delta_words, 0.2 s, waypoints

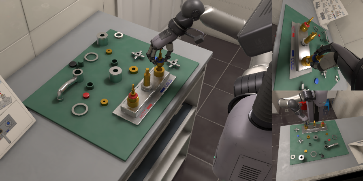R 90 710 851, 0 100 0, -97 0 -23, 24, tips 12 21 104, 20 57 105, 4 58 105, -8 36 47. Camera 815, 1 71 70, 100 -1 0

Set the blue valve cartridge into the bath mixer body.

R down 15 near 1 cw 1 close 14t501519494i499491498m501491496r500499501
